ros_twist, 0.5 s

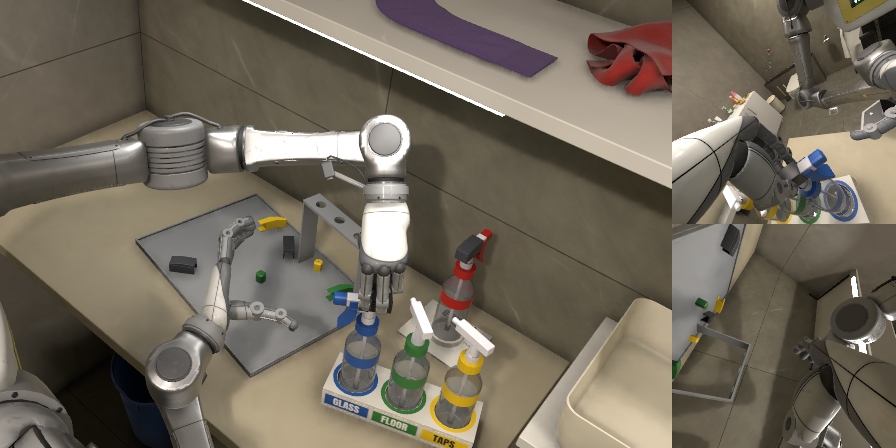R 550 22 203, 97 -23 2, 21 91 36, 104, tips 6 -39 115, 24 142 113, 6 141 113, -11 143 108. L 613 -129 239, 5 -11 -99, 66 75 -5, 16, tips 15 -30 134, 28 -62 135, 6 -63 135, -11 -47 60. Base. Camera 29 -606 976, 55 55 -63, 75 -65 10

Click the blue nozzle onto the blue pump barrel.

right_twist: {linear: {x: 0.000, y: 0.000, z: 0.000}, angular: {x: 0.00, y: 0.00, z: 0.00}}
right_gripper: {position: 0.074}
right_thumb: {thumb_x: 0.005, thumb_y: 0.048, thumb_z: 0.029}
right_index: {index_x: -0.012, index_y: -0.049, index_z: 0.032}
right_middle: {middle_x: 0.002, middle_y: -0.163, middle_z: -0.072}
right_ring: {ring_x: 0.002, ring_y: -0.185, ring_z: -0.077}
left_twist: {linear: {x: 0.000, y: 0.000, z: 0.000}, angular: {x: 0.00, y: 0.00, z: 0.00}}
left_gripper: {position: 0.001}
left_thumb: {thumb_x: 0.000, thumb_y: 0.000, thumb_z: 0.000}
left_index: {index_x: 0.001, index_y: -0.006, index_z: 0.002}
left_middle: {middle_x: 0.000, middle_y: 0.000, middle_z: 0.000}
left_ring: {ring_x: 0.000, ring_y: 0.000, ring_z: 0.000}
cmd_vel: {linear: {x: 0.000, y: 0.000}, angular: {z: 0.000}}
